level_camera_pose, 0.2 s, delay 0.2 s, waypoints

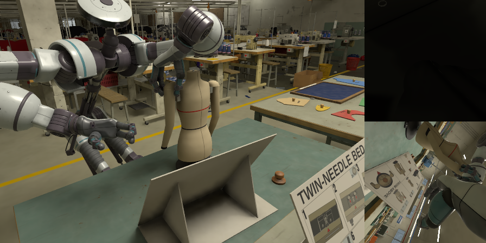R -211 329 667, 53 -3 -84, 85 0 53, 71, tips 22 12 153, 30 103 154, 6 103 154. L -55 232 873, -1 100 1, 88 1 -47, 33, tips 21 -30 153, 30 -85 155, 5 -81 154. Base. Camera 593, -1 38 93, 100 3 0
R447582417553497416585500553071t500500500i500500500m500500500 L486558468499600501588501453033t500500500i500500500m500500500 B500500500

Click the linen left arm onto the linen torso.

L487559469499600501589501454018t504465489i499522493m500511496 B499500500
